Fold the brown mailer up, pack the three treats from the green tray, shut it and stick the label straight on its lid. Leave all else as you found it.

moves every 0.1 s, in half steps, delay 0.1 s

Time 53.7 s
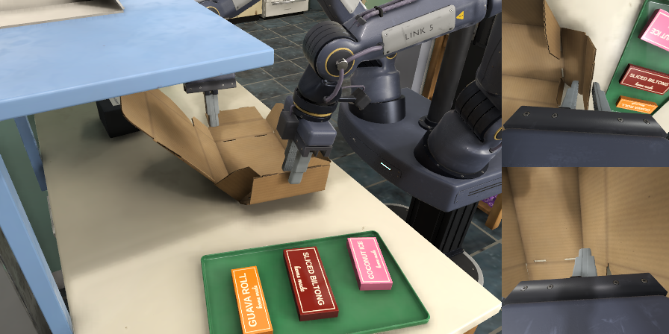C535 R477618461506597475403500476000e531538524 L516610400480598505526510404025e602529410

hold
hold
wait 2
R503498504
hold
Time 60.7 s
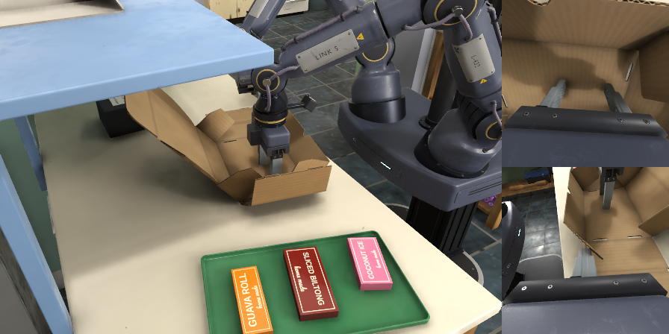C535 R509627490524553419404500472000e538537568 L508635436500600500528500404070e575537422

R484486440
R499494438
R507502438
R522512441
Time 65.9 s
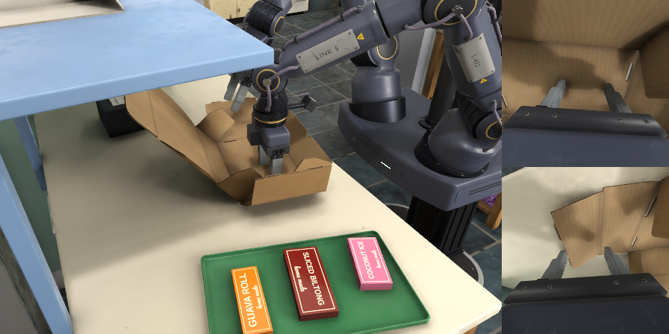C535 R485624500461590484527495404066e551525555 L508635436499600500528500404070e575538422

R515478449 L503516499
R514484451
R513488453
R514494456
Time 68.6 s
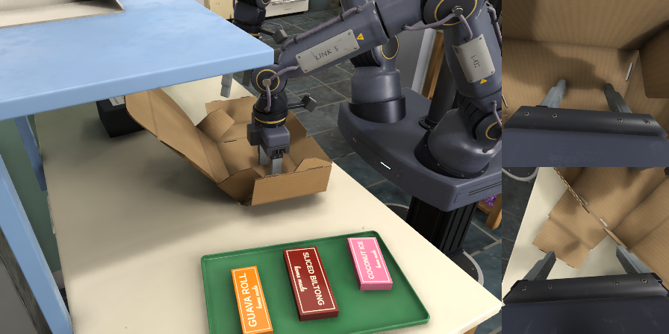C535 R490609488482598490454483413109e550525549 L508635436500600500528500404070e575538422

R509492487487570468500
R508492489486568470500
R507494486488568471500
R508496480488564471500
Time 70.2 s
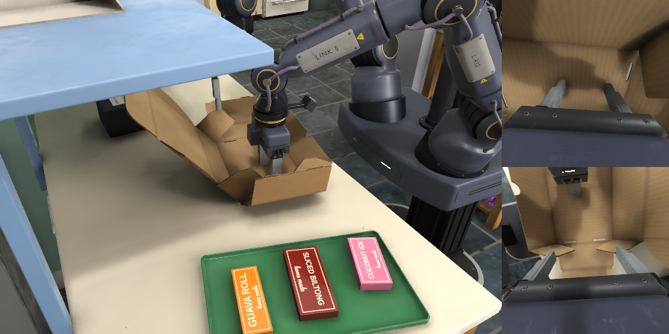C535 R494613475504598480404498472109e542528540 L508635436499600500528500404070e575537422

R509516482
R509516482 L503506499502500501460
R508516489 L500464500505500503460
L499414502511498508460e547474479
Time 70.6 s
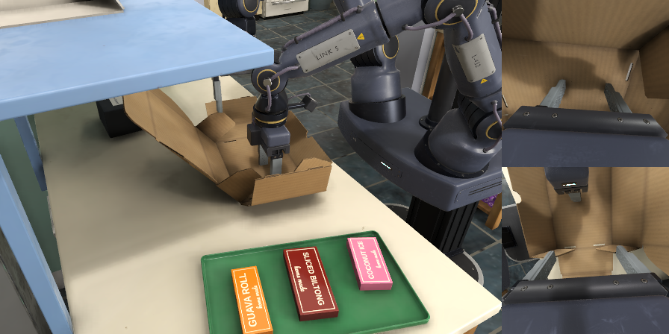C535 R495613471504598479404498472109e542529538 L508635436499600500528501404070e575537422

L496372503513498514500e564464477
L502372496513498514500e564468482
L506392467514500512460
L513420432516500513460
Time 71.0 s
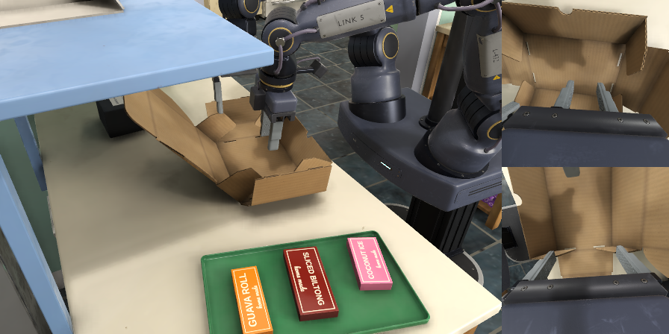C535 R495613471504598479404498472109e542529538 L508611435490599509528512405033e586531418

L518446401516498513500
L522462385514498512500
L525478384512498511500
L527486383511500508500
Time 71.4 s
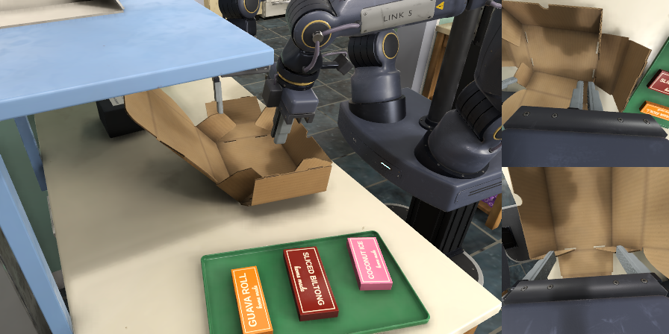C535 R495613471504598479404498472109e541529538 L511601415482596519527524407000e598529411

L531500381511500506500
L530518391512500504500
L521558430512500504500
L510590472515500506500
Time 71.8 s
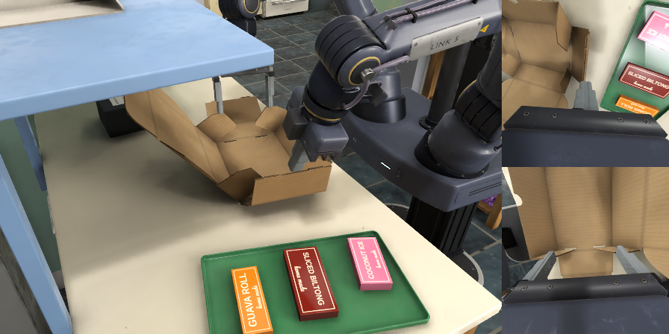C535 R495613471504598479404498472109e541529538 L517602392478593528526533409000e603532403

L497576514528500508500
L491538534537500511500
L489506542533498510500
L490496545521500507540
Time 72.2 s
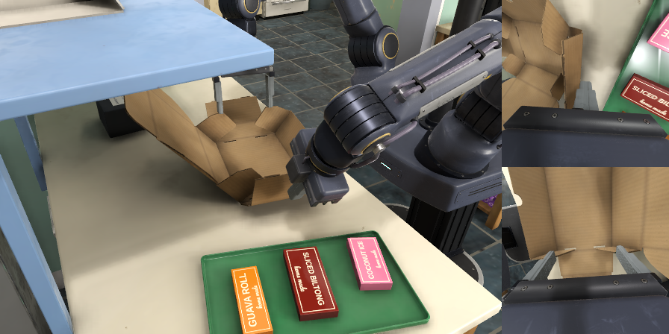C535 R495613471504598479404498472109e542529538 L517615394472584546524552418000e601538396

L489496542518500505540
R502516505502500496487 L489502537520500506540
L492514528523500508540
R502518505502500496474 L496520520525500509540
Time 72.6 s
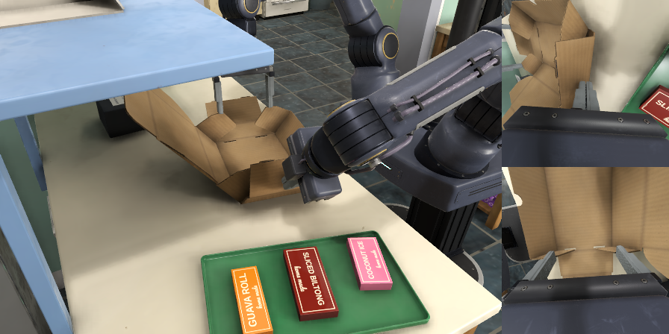C535 R495613470504598479404498472109e541529538 L515615402469576557522564426008e601540393

R503520506 L496526516524500506540
R502520505505502496471 L496522516522500505527
R502518505 L498514512
R501516503501500498486 L500506504
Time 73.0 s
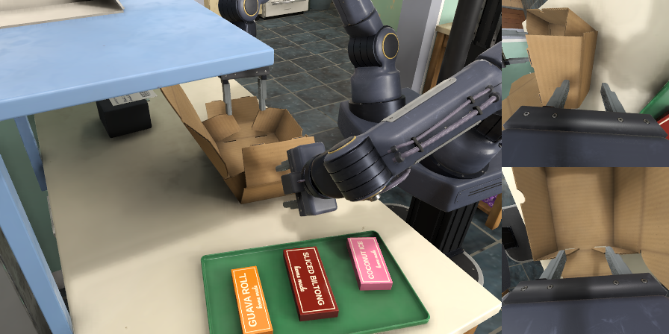C535 R496615471505598480404499472069e541529538 L514619405466564569518576438057e600546388

R502518505501500498500 L501502503500500500500
R502516505501500498488
R502518505
R501516503501500498488
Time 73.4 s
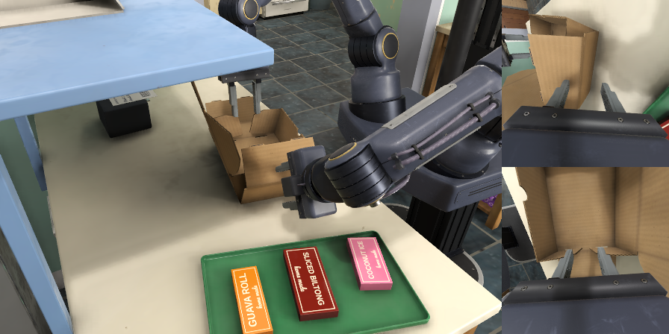C535 R496617471505598480404500472043e540529537 L514620405465563570518577439057e600547387

R501520503
R501518503500500500489
R503520504
R503518504500500500491
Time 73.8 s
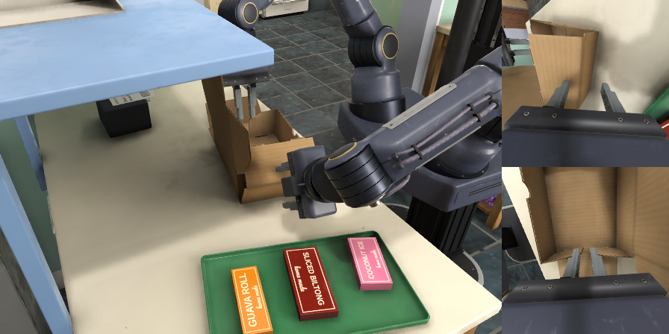C535 R496619471506598480404500472018e540530537 L514620405465563570518577439057e600547387

R503524504
R503522504
R503520504
R502518505503500499500
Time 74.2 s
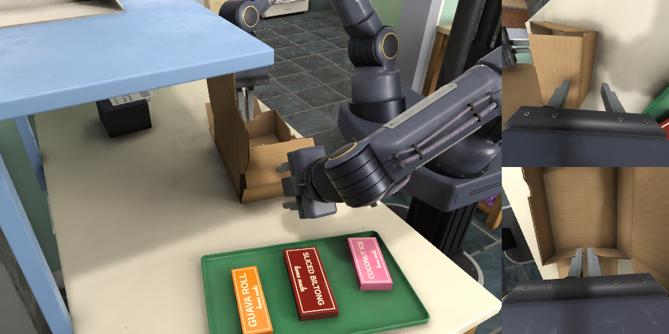C535 R496621471505598479404499472008e539530537 L514620405465563569518577439057e600547387

hold
hold
L493502526
L486502549496500500492
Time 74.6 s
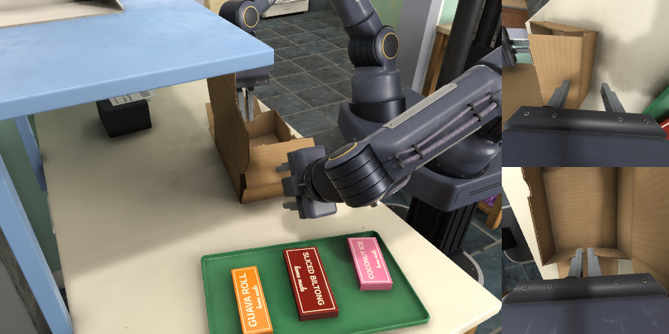C535 R496621471505598480404499472008e539530537 L514620405465563569518577439057e600547387

L482500556489500499500
L485498551479498498481
L487498547466494496500
L487500543456490497489
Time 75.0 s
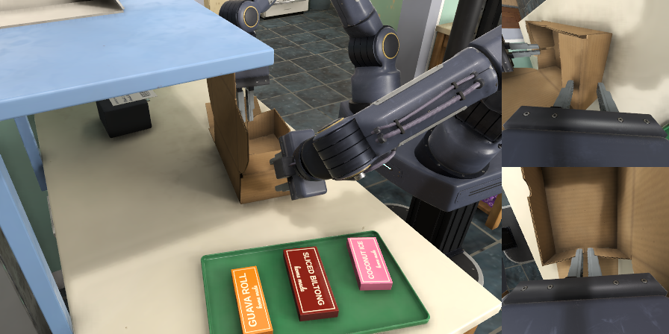C535 R496621471505598480404499472008e539530536 L511619415465569563519571432038e599543391

L491504529445488501500
L496508516438486506495
L501512507435488511500
R503518504 L501514503434490515497
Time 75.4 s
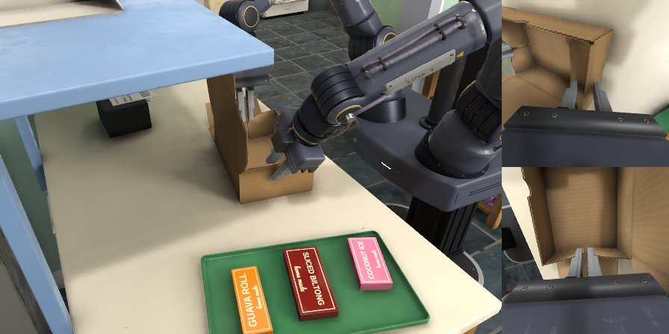C535 R496621471505598480404499472008e539530537 L509620419459587529526541412028e600532404

L502520501442492515500
L499526502451494515490
L500534500462496516500
L500544504473500513500
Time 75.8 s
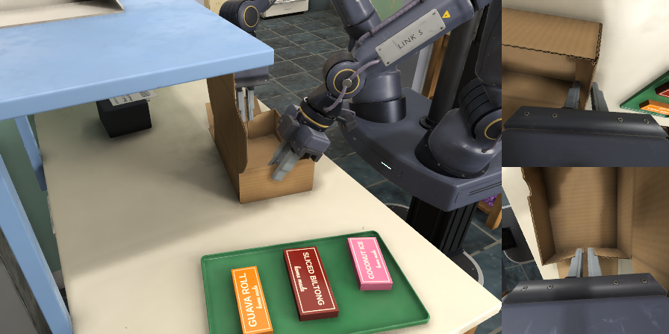C535 R496621471505598480404499472008e539530536 L509622418448585492528508404019e601524421

L503548499486500504500
L505542496494500499494
R503516504 L505536494496500495500
R503508504 L504532493494500495500
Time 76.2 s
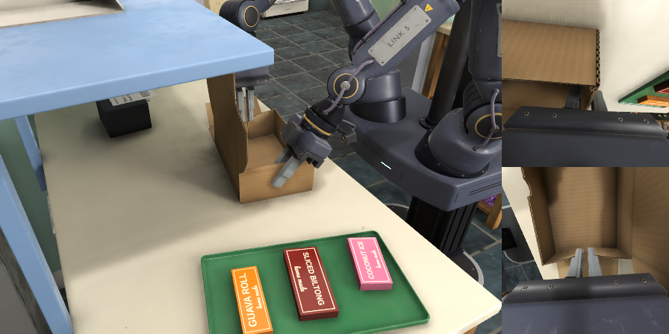C535 R496621471505598479404499472009e539530536 L509627418443581484527500404017e596523434

R502490505 L504528493490498493500
R502472505 L504524493490498493485
R503472504
hold
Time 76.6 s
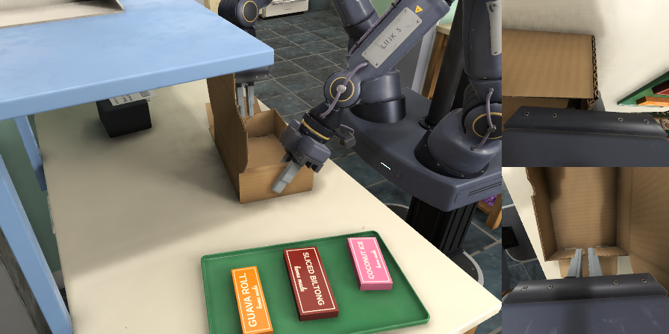C535 R496617472506598480404500472009e540530537 L510630417445581480527495404012e593523438

hold
R500498500
hold
hold
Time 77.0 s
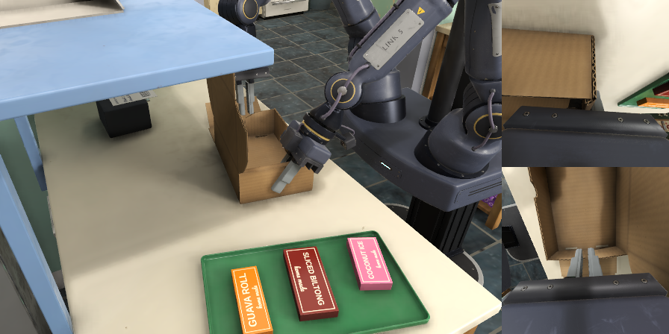C535 R496617472506598480404500472009e541529537 L510630417445582482527497404009e593523436

hold
hold
hold
L503518499
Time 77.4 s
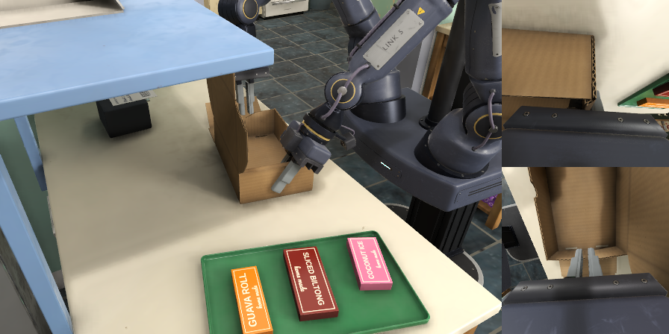C535 R496617472506598480404500472009e541529537 L510630417445582482527497404009e593523436

L501520498492500498519
L501522498
hold
hold
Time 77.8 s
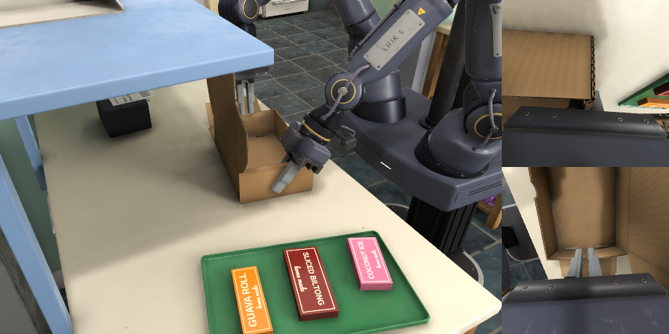C535 R496617472506598480404500472009e541529537 L510630417445582482526497404016e593523436

hold
hold
R502498501499498502491 L498512499496498500500
R506488510498486504500 L498496499502496492500
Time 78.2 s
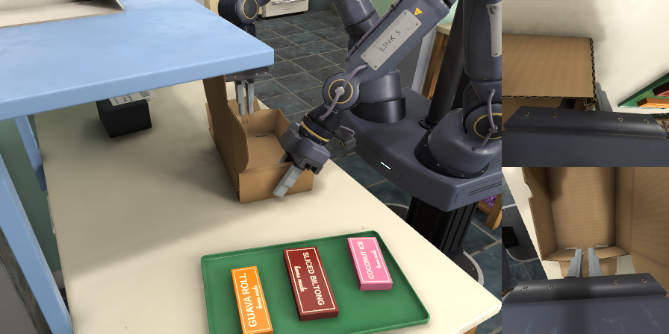C535 R496617472506598480404500472009e541529537 L510631417447583481526494404028e592524436

R510476519498474508500 L496478498510496485500
R512468524498468512500 L497460496516496479500
R507474533497462514500 L500438500515498472500
R499486549496452516500 L499412502517500459500
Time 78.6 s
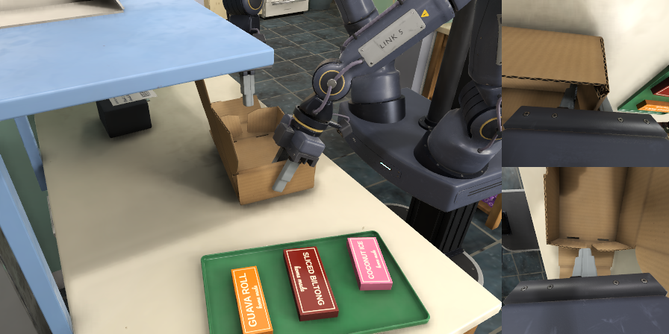C535 R497612476503598480411493455000e544528542 L510626417459590487528499404029e595525426

R490498567495444518500 L498414512515500458500
R486502574494442520500 L493452530511500470500
R485504576494442520500 L493494535504500484500
R484506578496440520500 L496516520
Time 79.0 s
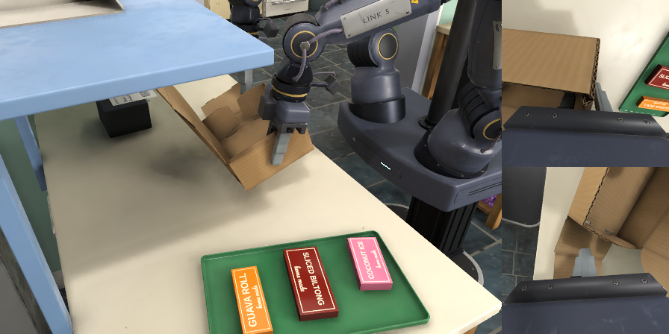C535 R495611489499597476436481425000e549526551 L508613420482598495528500404029e593527422

R485506576496438520500 L501522507
R485506576496440520500 L503526499
R482506574493440521500 L501524498
R475510566494440520500 L501520498
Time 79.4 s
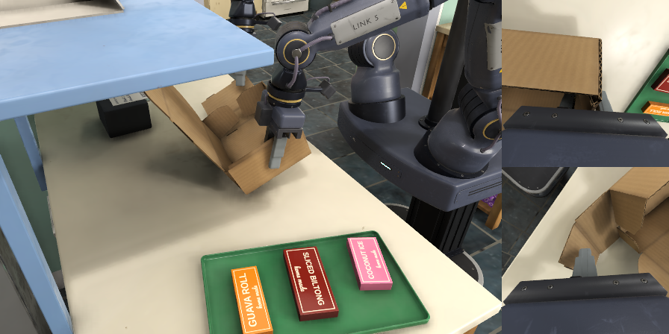C535 R491613504496596472476471407000e554525560 L508618422484599495528500404029e590528423

R466518557496440520500 L502516501
R459532539496442520500
R461552523493454517500 L503498499
R476578503489474508500 L503486499
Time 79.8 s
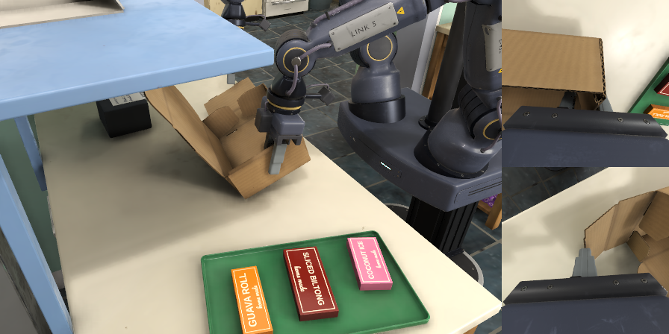C535 R484618515495594466519467408000e552527563 L508621422484599495528500404029e588529423

R494580495490492502500 L503482499
R503550495
hold
R503498499500500500500
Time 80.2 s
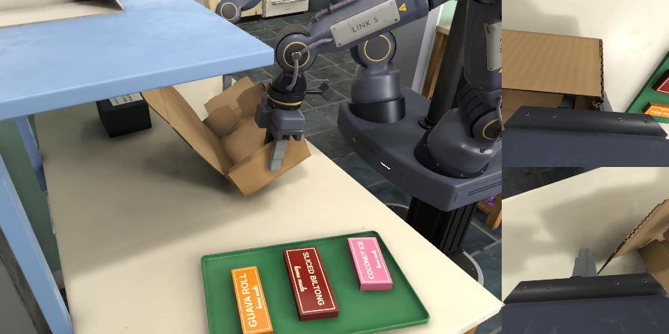C535 R482630514496592460526463411000e543532565 L508619422484599495528500404029e589528423

hold
hold
R504494502 L511512501495500522500
R505490507 L520526501489502542500
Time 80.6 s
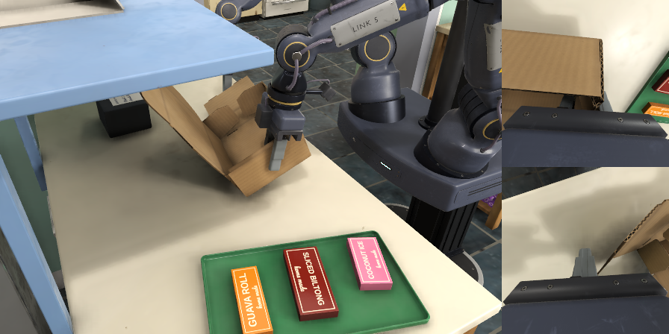C535 R482630514497592460526462411000e543532565 L508619422482598495528500404029e589528423

R509488509 L527532505486502552500
R506490510 L522534505486500552500
R503494506 L517530507491500543500
L514528507495502531500
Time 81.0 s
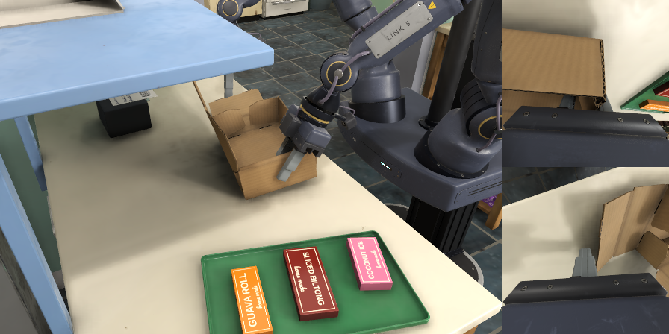C535 R483628516497592460526462411000e545531565 L512626422450586486527501404029e599523427

L511518506495502522500
L505506503497500514500
R503498499 L503500499
hold
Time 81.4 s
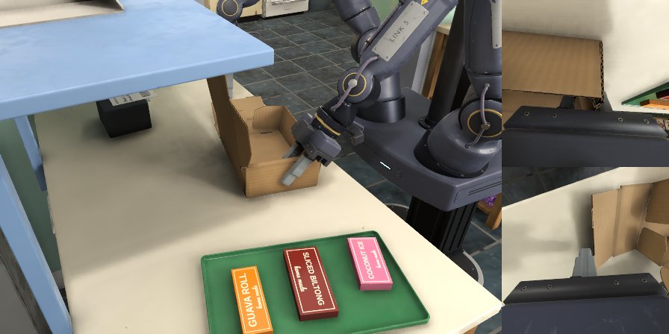C535 R483628516497592460526462411000e545531565 L514628424439578485526502404029e597521445

hold
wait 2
R503496499
hold
hold
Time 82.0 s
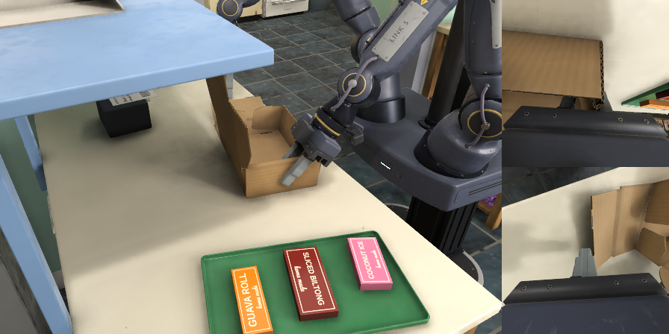C535 R483628516497592460526462411000e545531565 L514629424439578485526502404029e597521445

hold
L503506490499500493490
L503508486498500486490
L502510483496498486487
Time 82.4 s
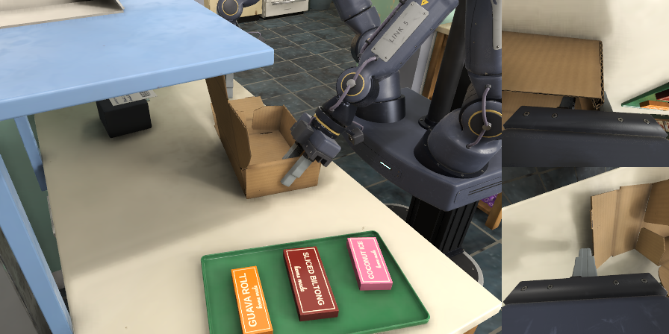C535 R483628516497592460526462411000e545531565 L514629423442580485526501404028e597521443

L502512488494498495500
L502514492490498497500
L502516492490498497492
L501516494492500498492
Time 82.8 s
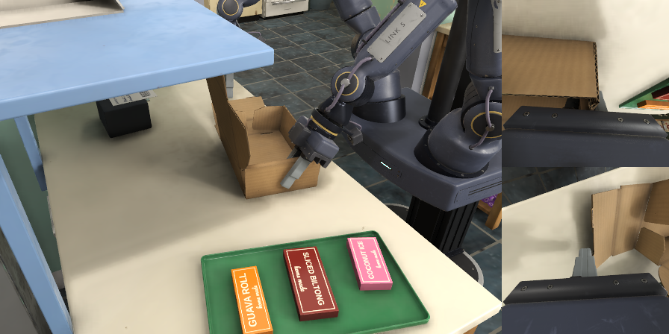C535 R483628516497592460526462411000e545531565 L514630421446582481527496404015e596522439

L501514498496500500493
L501514498496500500494
L501514498496498500494
L501514498494498499495
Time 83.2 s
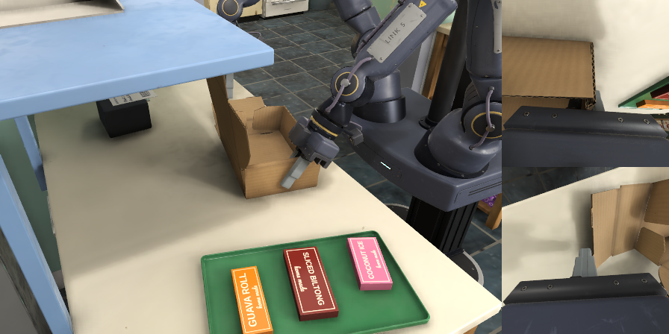C535 R483628516497592460526462411000e545531565 L514630421446582481526495404011e596522439

L501514498494498499495
hold
L500514500494498499500
hold
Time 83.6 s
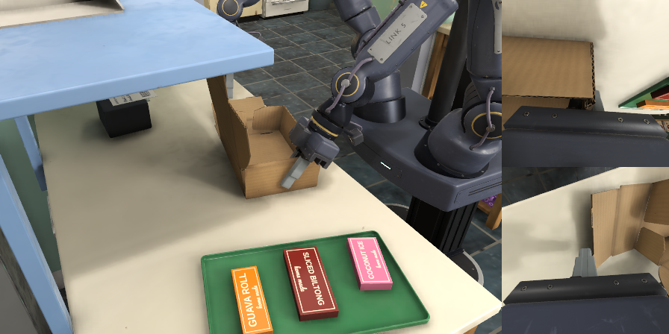C535 R483628516497592460526462411000e545531565 L514630421446582482526496404010e596522438

hold
hold
hold
L500516496492500498507
L499520493
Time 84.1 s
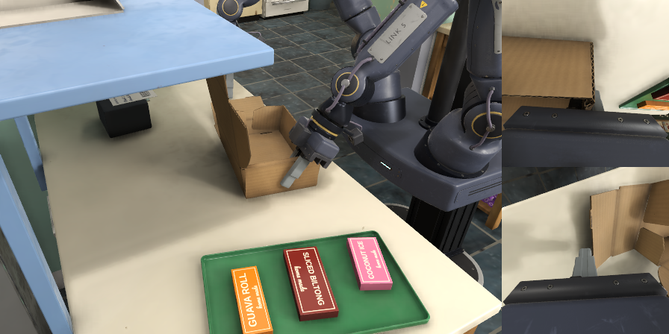C535 R483628516497592460526462411000e545531565 L514630421446582482526497404010e596522438

hold
hold
L499518493494498499507
hold
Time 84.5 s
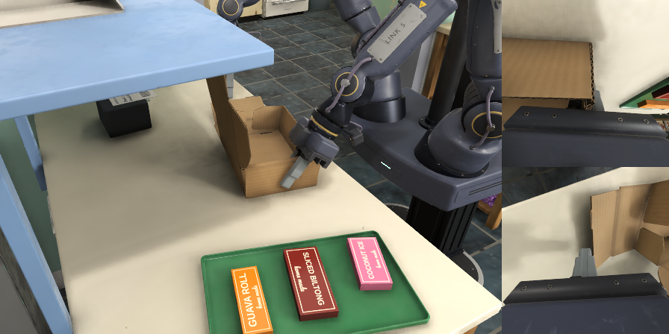C535 R483628516497592460526462411000e545531565 L515630421446582482525495403011e596522439

L501518494496498500500
hold
hold
hold
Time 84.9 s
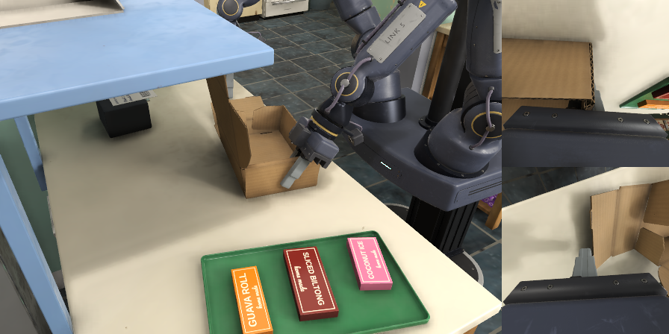C535 R483628516497592460526462411000e545531565 L515630421446582482525495403011e596522439

L499522493496498500508
L499524493
hold
hold
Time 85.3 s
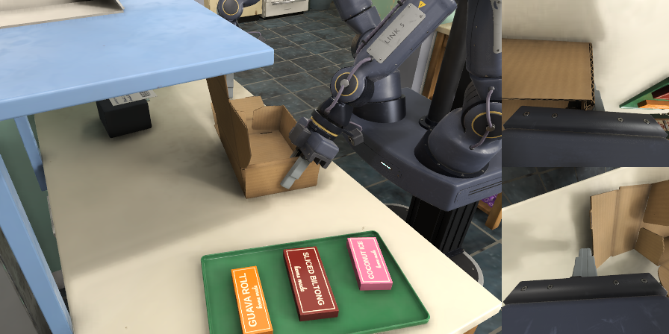C535 R483628516497592460526462411000e545531565 L515631421446582482525495403011e595522439

hold
hold
hold
hold
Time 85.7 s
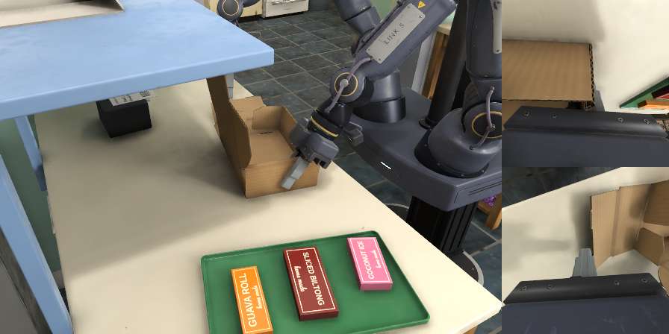C535 R483628516497592460526462411000e545531565 L515631421446582481525495403011e595522439

hold
hold
R505472496503528490540
R506444492508556481540
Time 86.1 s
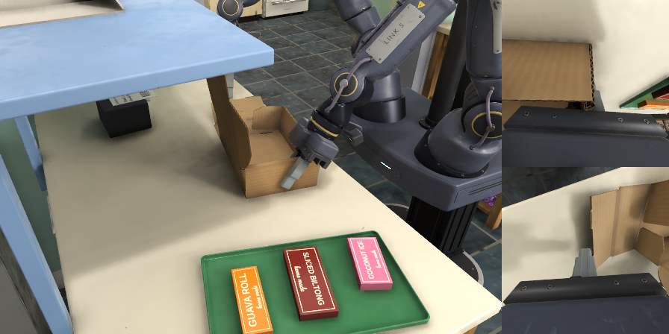C535 R483628516497592460526462411000e545531565 L515631421446582481525495403011e595522439

R510432485509570475540
R513444480509570473540
R518458466509572473540
R522470450509572473528
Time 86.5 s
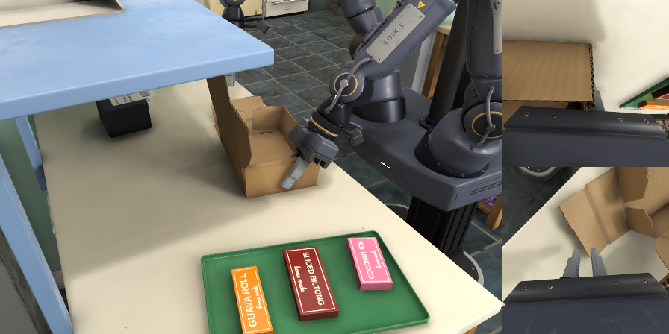C535 R485617514496594467481467408026e551527562 L515631421447582481525495403011e595522439

R526480441509572475500
R527486440509570475500e490500477
R530486434509572475500
R528488433507572474500
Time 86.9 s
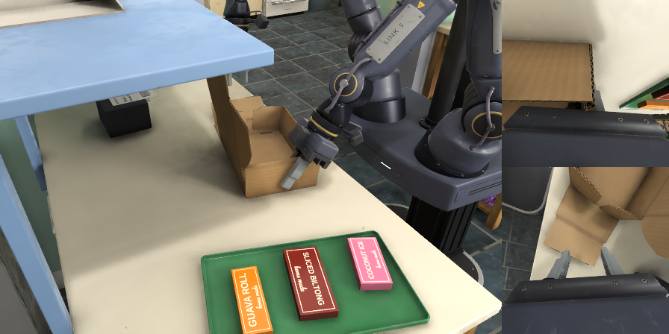C535 R490612503498597475433480428054e552525557 L515631421447582481525495403011e595522438

R529492432507570474500
R526498433508562477500
R527512426506538485500
R526524425
